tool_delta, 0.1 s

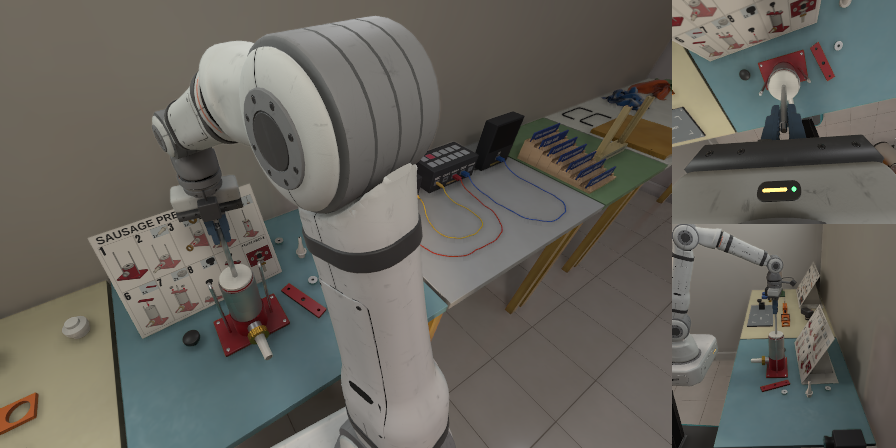R -230 438 445, 1 100 -1, 93 0 37, 11. Base. Camera 775, 0 67 74, 100 0 0

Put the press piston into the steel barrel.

R500500508500499500489 B500500500
